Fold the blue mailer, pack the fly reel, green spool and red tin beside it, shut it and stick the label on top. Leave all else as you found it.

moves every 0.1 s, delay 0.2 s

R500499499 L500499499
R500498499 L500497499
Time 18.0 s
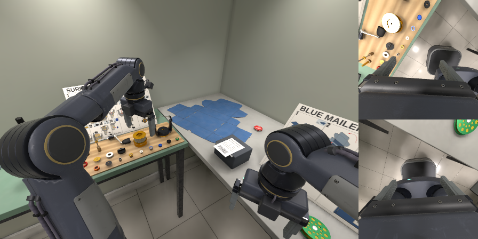C533 R546603298500600500586500448110e574540225 L460591373500600500586500448110e445543297 E531532

R500493499e500493500 L500492499e500493500
R500486498e500486500 L500486498e500486499
R500480498e500480499 L500480498e500480499
R500475499e500479500 L500475499e500479500
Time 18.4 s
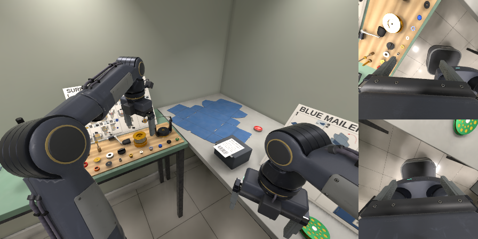C533 R546602298500600499586500448110e574540225 L460590373500600500586500448110e445544297 E531532

R500473499e500478500 L500472499e500478501
R500475499e500479500 L500474499e500479501
R500479499e500479500 L500479499e500479500
R500478499e500478500 L500478499e500478500
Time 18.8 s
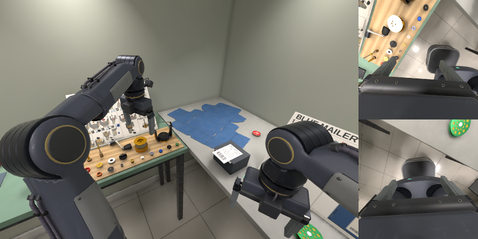C533 R546601298500600500586500448110e574541225 L460589373500600500586500448110e446544297 E531532

R500478498e500478500 L501477498e500478499
R500478498e500479500 L501477498e500479499
R500479499e500479500 L500479498e500479500
R500479499e500479500 L500478499e500479500
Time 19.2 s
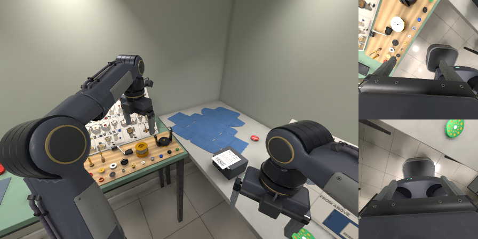C533 R546601298500600500586500448110e574540224 L460589373500600500586500448110e446543297 E531532

R500478499e500479500 L500478499e500479500
R500479498e500479500 L500479499e500479500
R500479499e500479500 L500479499e500478500
R500481499e500478500 L500480498e500478499
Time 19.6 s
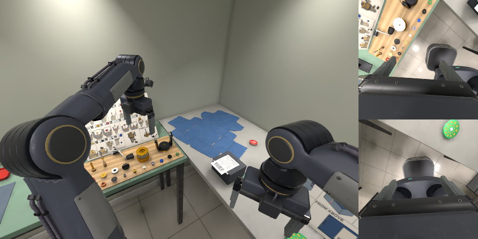C533 R545601298500600499586500448110e574540225 L460589373500600500586500448110e446543297 E531532

R500486499e500479500 L500485498e499479498
R500493498e500488500 L500492498e499488499
L500497499
hold
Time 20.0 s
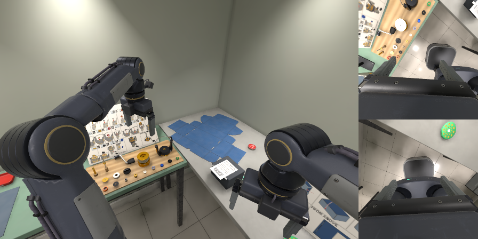C533 R545603298500600499586500448110e574540225 L460591373500600500586500448110e445544297 E531532

hold
hold
B501501499
B505505495
B511512488
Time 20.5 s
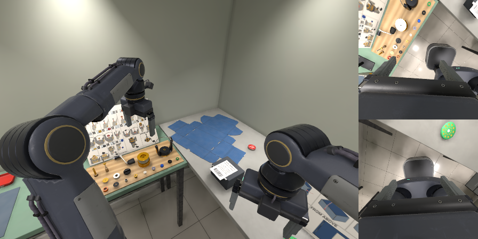C533 R545603298500600499586500448110e574540225 L460591373500600500586500448110e445543297 E531532

B519520480
B525527473
B532534465
B538539459
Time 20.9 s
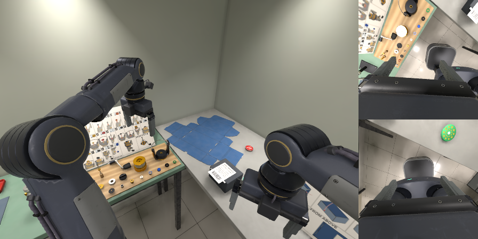C533 R545603298500600500586500448110e574540224 L460591373500600500586500448110e445543295 E531532

B542543455
B545545453
R501499498 B548549449
B550550447
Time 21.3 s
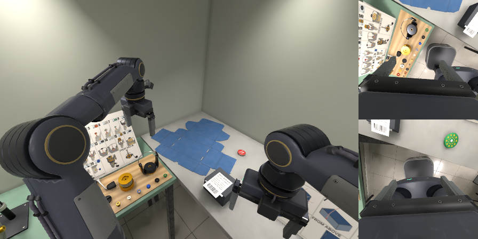C533 R545603298500600500586500448110e575540223 L460591373500600500586500448110e445543293 E531532

B549549448
B548548450
B545546452
B541542456
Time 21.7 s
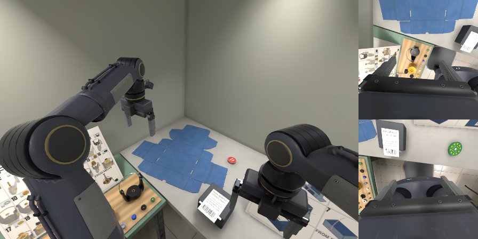C533 R546603297500600499586500448110e575540222 L460591373500600500586500448110e446543292 E531532

B536537461
B531532467
B525526473
B517518481
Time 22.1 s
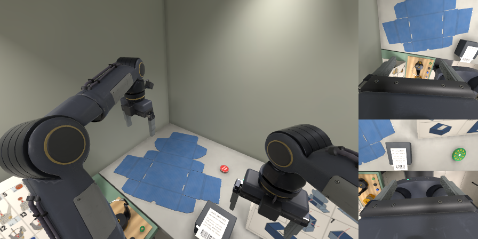C533 R546603297500600499586500448110e575540223 L460591373500600500586500448110e445543293 E531532

B510511489
hold
hold
hold
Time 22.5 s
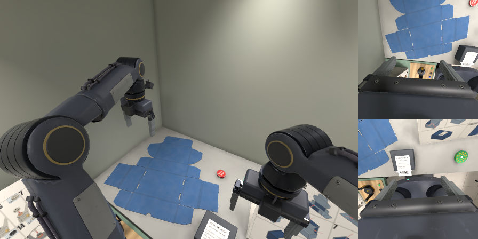C533 R546603297500600499586500448110e574540223 L460591372500600500586500448110e445543296 E531532

hold
hold
hold
hold
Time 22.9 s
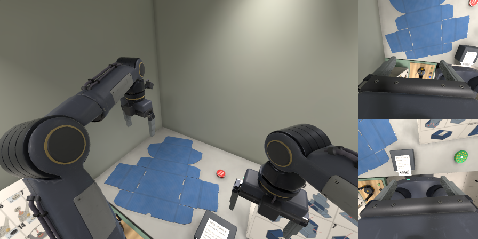C533 R545603297500600499586500448110e574540224 L460591373500600500586500448110e445543297 E531532

E500501
E501514
E504539
E506564
E507575
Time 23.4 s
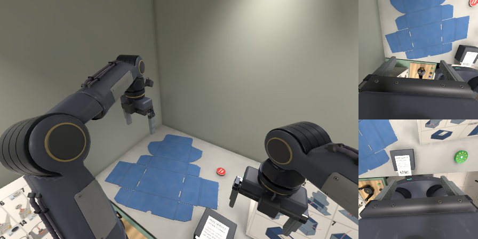C534 R546602298500600499585500448110e574539225 L460590373500600500586500448110e446543297 E531534

E505563
hold
hold
hold
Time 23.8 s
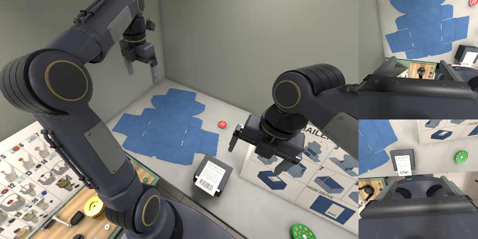C550 R547596299500600499584500446110e574533226 L463584377500600500584500447110e447537301 E533550

hold
hold
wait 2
R499504507501499500460 L498505502500499500460
R498510517502498499460 L495513506500498500460
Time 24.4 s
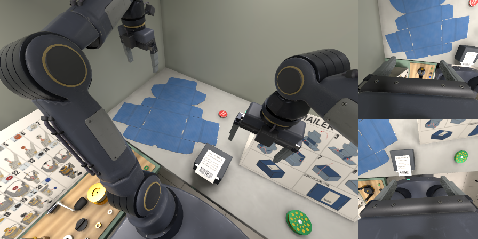C552 R547596300500600499584500446110e574532226 L464584377500600500584500446110e447536302 E533552

R496519531503497498460 L490524512500497500460
R494526542505496498500 L486531516500496500460
R492531551506495498500 L484537520500495500460
R492531553506495498460 L484539521501495500460
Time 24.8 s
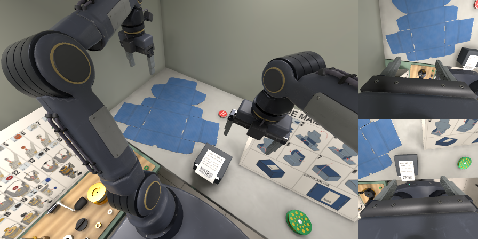C552 R546602310502600502586500449103e572533233 L461591381500600499586500449080e447537304 E533552

R493532554506495498460 L484540520501495500460
R493532555507495497460 L483540520501495500460
R493533555507495497460 L483540521500495500470
R493531553507495498462 L484538521500495500500
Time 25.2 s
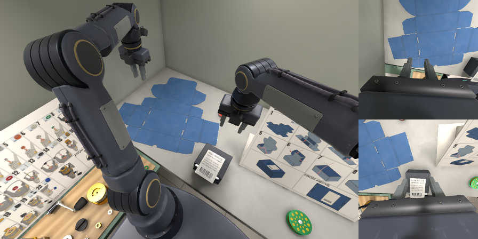C553 R543613329504600509589501455053e568536252 L455606389500600500589500455030e449540311 E533552

R493532554507495498500 L484539521501494500500
R493532556507494497500 L483540521501494500500
R493531554506495497500 L484539520501495500500
R493532555506495498500 L484540521500495501500
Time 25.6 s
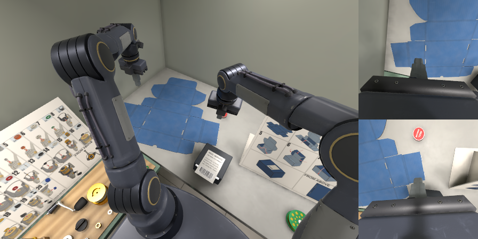C553 R539629355507598519593501462000e561546271 L447625399500600500593500463000e449546322 E533552

R493531553507495498500 L484538520500495501500
R494527548506495498500 L486534518501496500500
R495520536505496498500 L489525513501497500500
R497513524504497499500 L493517508501498500500
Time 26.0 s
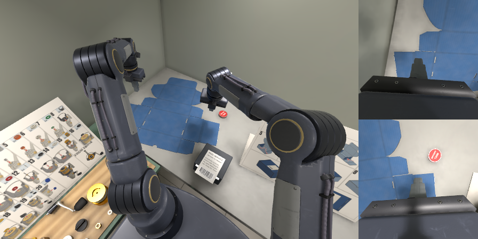C553 R536641375508596526595500469000e555561288 L441640407500600499595500469000e449555334 E533552

R499505511 L497507503
R500501503 L500501500500499500500
L501498499
L500498499500500500500
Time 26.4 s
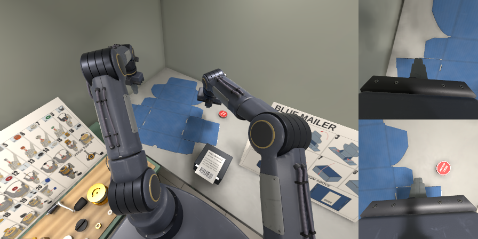C553 R534648386509595531596500473000e551572295 L437649412500600500596500472000e448561339 E533552

hold
hold
R500498498 L501498498
L501497497
R500498498
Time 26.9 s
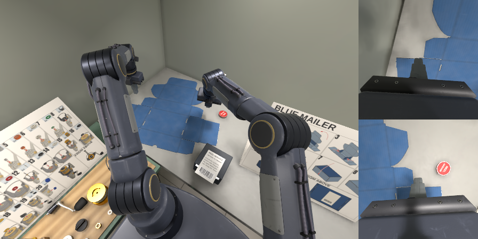C553 R534648387509595531596500473000e551572295 L437649412500600500596500473000e448562339 E533552

R501498498
hold
hold
R500515499 L500515499
R500530500 L501530500
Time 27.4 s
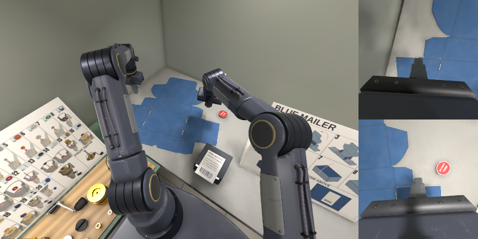C553 R535648387509595531596500473000e551572295 L437648411500600500596500473000e448561339 E533552

R500539501 L501539500
R500534501 L501535500
R499528499 L501528499
R498519499 L503518498
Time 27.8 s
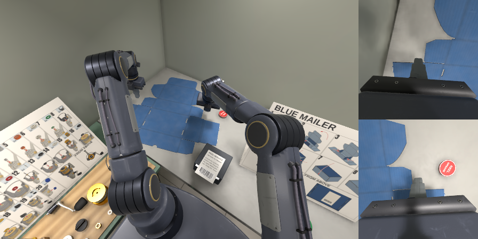C553 R534658387509595531596500473000e551576297 L437659412500600500596500473000e448565342 E533552

R498509499 L503508498
hold
hold
R495501499 L506502497
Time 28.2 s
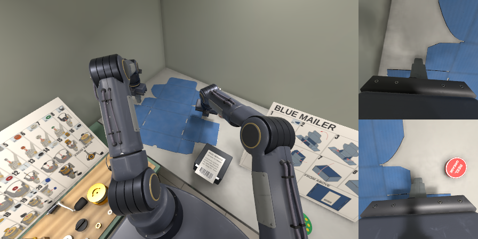C553 R534666388509594532596500473000e550580300 L438667412500600500596500473000e448569345 E533552

R491500500 L510500495
R491499500500500500500 L511499495
R495498499 L506498497
R497492499 L503492498
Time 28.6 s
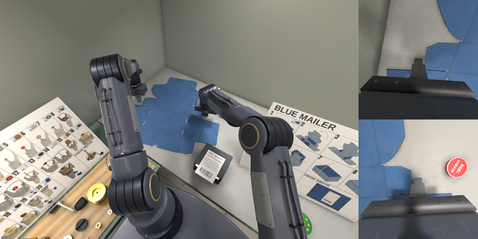C553 R533666388509595531596500473000e549581300 L439667412499600500596501473000e449568344 E533552

R497484500 L503484498
R493475501 L507476496
R490473501 L510474496
R495486499 L505487498
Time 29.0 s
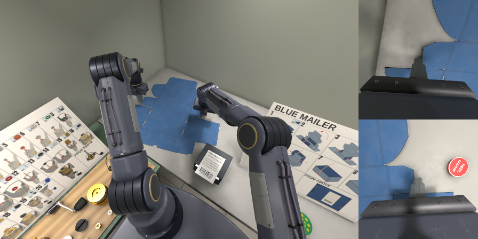C553 R531664388510595531596499473000e548580299 L440664411500600500596500473000e449566343 E533552

R504504497 L497504500
R509517497 L493517501
R508520498 L494520501
R502512498 L498512499
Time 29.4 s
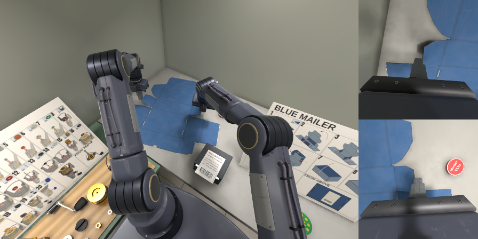C553 R530659388509595531596499473000e547578298 L441660411500600500596500473000e450564342 E533552

R496499499 L504498498
R491485501 L508485496
R488477502500500501500 L512477495
R483475503501499504500 L518475494
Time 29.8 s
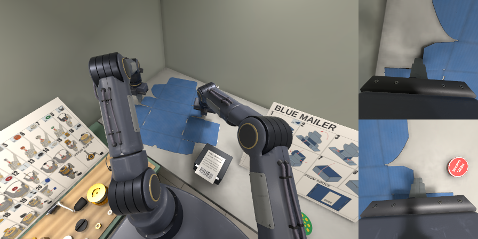C553 R531664387509595531596500473000e548580299 L440665411500600500596500473000e449566343 E533552

R479478505503497508500 L522477493
R474483506504496511500 L527482491
R470487508504495513500 L531486490
R470494508504495514500 L530492490
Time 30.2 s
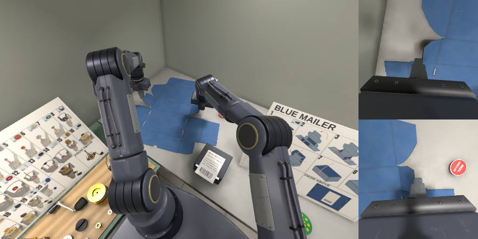C553 R526655390505594533596504474000e547578298 L445655410499600500596501473000e451561340 E533552

R472497508504495513500 L529496490500500499500
R472505507503496511500 L528504490499500495500
R472512507503497510500 L528512491498500491500
R476520506503497509500 L523520492497500488500
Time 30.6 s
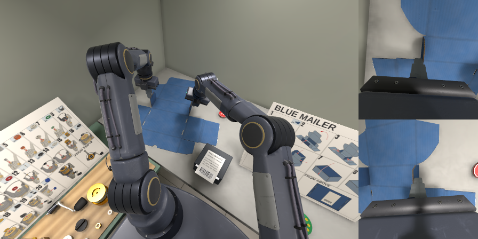C553 R514652393485592537595523481000e549579299 L458652406500600500596500473000e455556336 E533552

R482523504502497507500 L519524493496500488500
R489521503502498506500 L512521495496500487500
R493516501502498505500 L508516497497500487500
R497509499 L503509498498500492500
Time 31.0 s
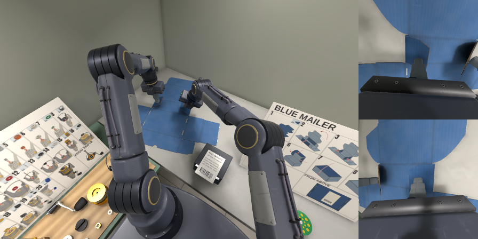C553 R505658396473588539593535486000e548587302 L467658403513599497595487473000e454559339 E533552

R500502498 L501502499
R505488497 L496488500501500501500
R511476495 L489475502501500504500
R522469492e521479493 L478469505502500507500
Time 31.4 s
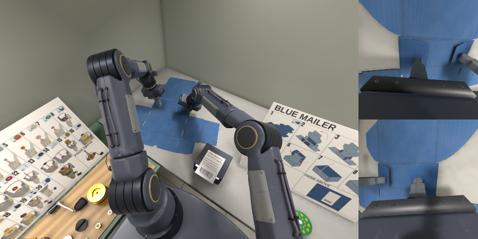C553 R502663396468586540591540489000e550590303 L470664403526596493593473474000e450564341 E533552

R528474489499500500500 L472473507502500508500
R526482488496501498500 L473481504502500507500
R519489485493502496500 L476487499502500506500
R518491475488502493500 L471489492502500506500
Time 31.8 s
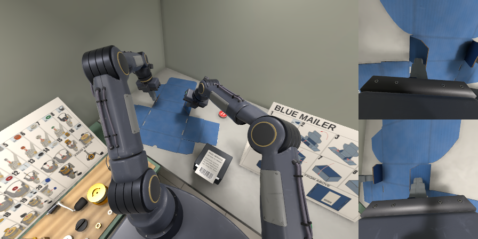C553 R510653394468586540591540488000e557582300 L462653405519598495594481473000e450559338 E533552

R521489465484503491500 L465489486502500507500
R518491457485503491500 L464491475502500506500
R511495451487502491500 L468495465502500505500
R504499447490501492500 L471498457
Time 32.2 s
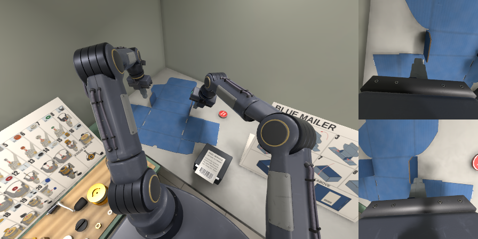C553 R519649384477594526594529480000e559575297 L449649402509600497596490473000e448555333 E533552

R499501446492501493500 L473501454500500502500
R498502446492501493500 L474502452500500503500
R497502446493500493500 L475502452501500503500
R498505450493500494500 L476504455501500502500
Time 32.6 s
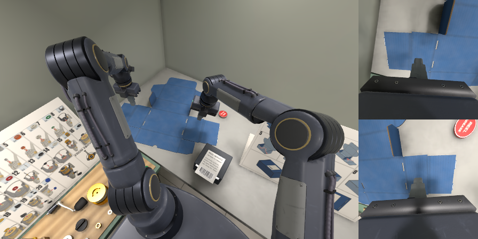C553 R521649364489599512596514474000e559563289 L436648386504600499596496473000e445547321 E533552

R498509456494501495500 L478509459500500502500
R498519467495501496500 L484519468
R499526480497500497500 L491526481500500501500
R500527490 L496527490
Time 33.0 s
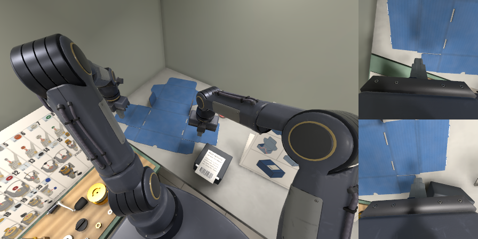C552 R520651343498600503596503473000e557554282 L426651367501600500596499473000e442541310 E533552

R500520496 L499520496
R500510499 L500510498
L500503499
hold
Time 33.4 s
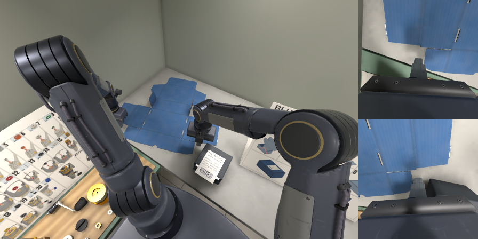C553 R520660338500600500596500473000e554556284 L424660362500600500596500473000e441543313 E533552

hold
R501499499
hold
hold
hold
R501499499
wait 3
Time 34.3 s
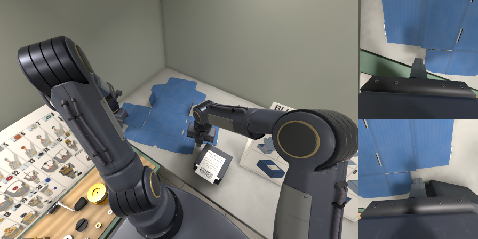C553 R520662338500600500596500473000e554557284 L424662362500600500596500473000e441544314 E533552

R499508499 L502507498
R499515500 L503514497
R499514500 L502514497
R499508500 L502508498
R498503499 L502502498
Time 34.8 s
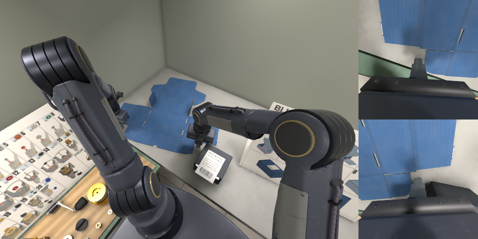C552 R520664338500600500596500473000e554558286 L424664362500600500596500473000e441545316 E533552

R497501499 L503501498
R495501500 L505500498
R492500501500499501500e500504503 L508500497
Re501504503
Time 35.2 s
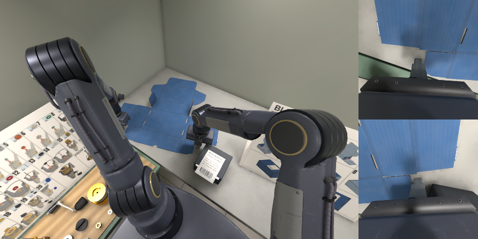C552 R520667339501600500596499473000e553559287 L424667362500600500596501473000e441545317 E533552

R498498500 L504498498
R498492499 L503492498
R497485500 L503485498
R492477500 L507477497
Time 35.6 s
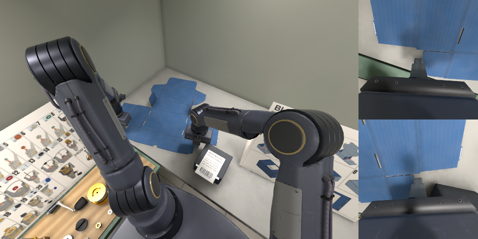C553 R518667339500600500596500473000e553560287 L426667362500600500596500473000e441545317 E533552

R490474501 L510474496
R495486500 L505487497
R503504498 L496505500
R508518497 L492518502
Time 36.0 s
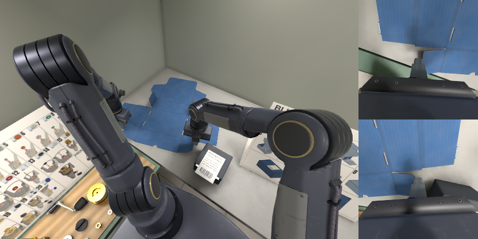C553 R517661339501600500596499473000e553557285 L428660361499600500596501473000e443541310 E533552

R507520497 L493520501
R503512498 L499512499
R496499500 L504499498
R491486501 L509485496
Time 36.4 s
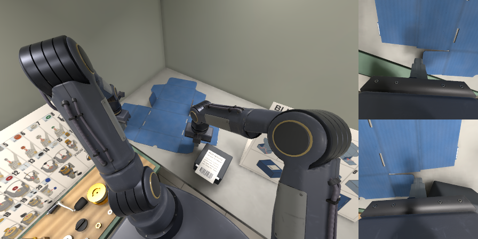C553 R518664339500600500596500473000e553559286 L426664361500600500596500473000e442544315 E533552

R488478502 L512477495
R483475503 L517476494
R478477505 L522478493
R473481507 L527482491
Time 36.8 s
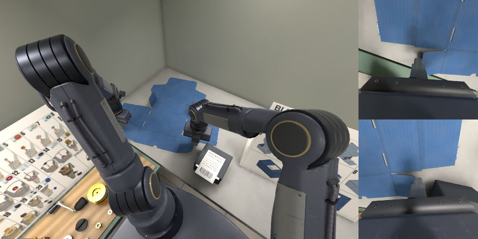C553 R516661339501600499596499473000e552558285 L428660361499600501596501473000e443542311 E533552

R469487508 L530487490
R469493507 L530492491
R471497506501500502500 L529496491500500498500
R472505507503500508500 L530504490498500492500
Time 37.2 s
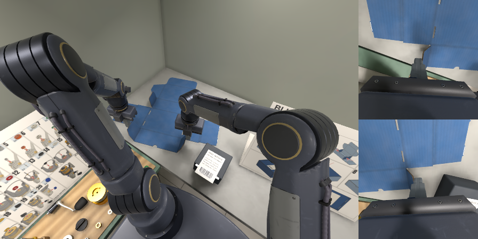C552 R506653342500600500596500473000e546558285 L438652358499600500596501473000e444538303 E533552

R473512507505500515500 L528513491495500485500
R477520506506500519500 L524521492494500481500
R482524504506500520500 L518524494495500480500
R489522502505500519500 L512521496495500481500
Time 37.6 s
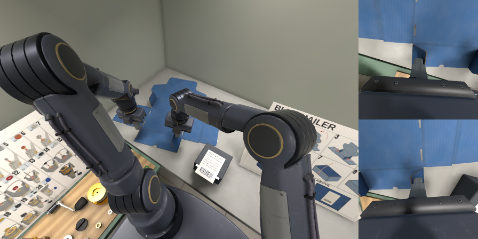C552 R494654346490599503596511474000e544562288 L450654355510599497596489473000e445538304 E533552

R493517501505500518500 L508517497495500482500
R497510500503500512500 L504510498497500488500
R500503499 L500502498
R505489497 L496489500
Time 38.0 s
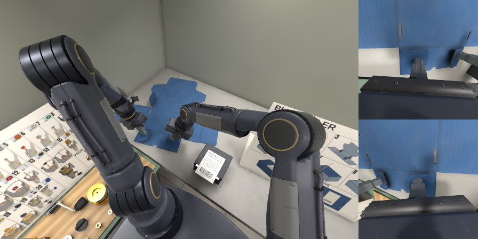C553 R488663347463592510589539475000e555566292 L456663353537592489589461475000e441544315 E533552

R512477495 L489477501
R522470492e521483485 L479470504
R529473491500500499500 L473472507
R528480494500500497500 L480476508501500503500
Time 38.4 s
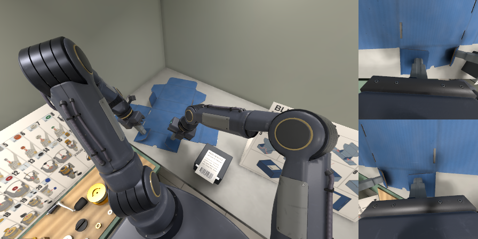C553 R490660346459591511587543476000e559565290 L454659354541590489587457475000e440544314 E533552

R525486498499500495500 L492477509502500507540
R531487500497500491500 L506475514503500511540
R543485503496500487500 L518473520504500513540
R551488506496500486500 L534480526504500514540
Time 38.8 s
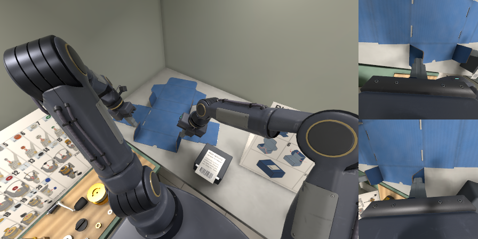C553 R500651344461592511588540476000e567559285 L446650357539592490588460475000e441541308 E533552

R554497508496500487500 L546491529504500513540
R557504512497500488500 L555498531504500513529
R556508512497500489500 L555502530504499512540
R554511511497500490500 L549510526503499510540
